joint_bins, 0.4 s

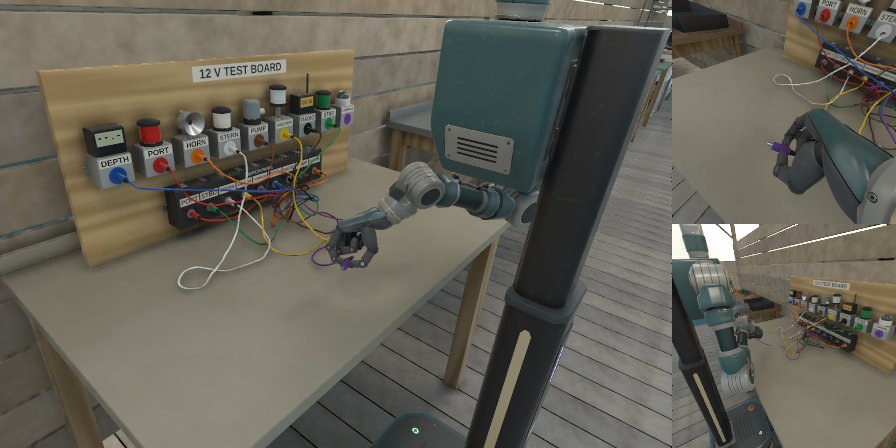R joints -1 24 -65 133 -9 -69 64, 242 125 81, -12 43 -89, 96 27 1, 1, tips 18 35 106, 19 56 108, 7 46 62, -10 44 56, -22 42 50. Torso joints 753. Base. Camera -195 710 557, 56 -69 -46, -76 -64 5

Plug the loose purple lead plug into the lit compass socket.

124 135 142 138 132 117 136 0 128 128 128 128 128 128 128 128 128 128 128 128 128 128 128 128 128 127 128
